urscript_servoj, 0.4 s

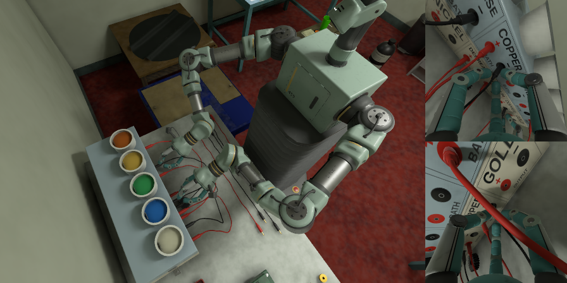R joints 75 33 -113 103 23 -79 -50, 637 -156 846, 87 1 -49, -49 -2 -87, 20, tips 0 -18 146, 16 9 147, -15 9 147. L joints 80 20 -103 105 46 -101 -47, 636 48 937, 87 2 -49, 49 3 87, 20, tips 0 18 147, 15 -9 147, -15 -9 147. Torso joints 366. Base. Camera 678 296 1788, -26 -40 -88, -86 51 2
servoj([1.3105, 0.5745, -1.9720, 1.8024, 0.4058, -1.3851, -0.8668]) # right
rq_move(219) # right
set_thumb([0.000, -0.018, 0.146]) # right
set_index([0.016, 0.009, 0.147]) # right
set_middle([-0.015, 0.009, 0.147]) # right
servoj([1.3977, 0.3404, -1.7953, 1.8361, 0.7975, -1.7589, -0.8145]) # left
rq_move(220) # left
set_thumb([0.000, 0.018, 0.147]) # left
set_index([0.015, -0.009, 0.147]) # left
set_middle([-0.015, -0.009, 0.147]) # left
set_torso([0.366])
set_base([0.000, 0.000, 0.0000])

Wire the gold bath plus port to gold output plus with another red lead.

servoj([1.3242, 0.6367, -1.9422, 2.0170, 0.4925, -1.5804, -0.8320]) # right
set_index([0.016, 0.010, 0.146]) # right
servoj([1.4034, 0.3192, -1.7182, 2.0402, 1.0958, -2.1946, -0.5357]) # left
